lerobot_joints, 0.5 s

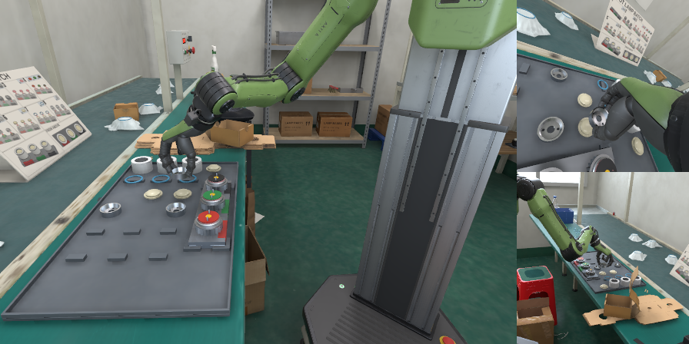R joints -2 38 101 -92 83, 413 -464 838, 1 -2 -100, 19 -98 2, 38, tips 15 20 124, 24 73 125, 6 73 125, -10 42 56. Torso joints 747. Base. Camera 813 109 1150, -70 -57 -43, -63 77 1
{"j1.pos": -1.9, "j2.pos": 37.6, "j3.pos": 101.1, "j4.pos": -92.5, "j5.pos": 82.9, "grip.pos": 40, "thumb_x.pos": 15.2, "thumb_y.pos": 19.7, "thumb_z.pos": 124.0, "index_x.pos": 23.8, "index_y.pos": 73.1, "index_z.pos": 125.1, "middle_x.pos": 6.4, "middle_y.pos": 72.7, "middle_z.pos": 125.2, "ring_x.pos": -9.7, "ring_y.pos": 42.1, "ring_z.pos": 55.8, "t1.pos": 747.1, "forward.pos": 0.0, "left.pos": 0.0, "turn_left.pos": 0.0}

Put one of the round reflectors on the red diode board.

{"j1.pos": -2.7, "j2.pos": 32.7, "j3.pos": 108.2, "j4.pos": -86.8, "j5.pos": 66.4, "grip.pos": 24, "thumb_x.pos": 15.8, "thumb_y.pos": 28.5, "thumb_z.pos": 122.7, "index_x.pos": 23.8, "index_y.pos": 69.2, "index_z.pos": 124.8, "middle_x.pos": 6.3, "middle_y.pos": 68.8, "middle_z.pos": 124.1, "ring_x.pos": -9.7, "ring_y.pos": 42.1, "ring_z.pos": 55.7, "t1.pos": 747.1, "forward.pos": 0.0, "left.pos": 0.0, "turn_left.pos": 0.0}
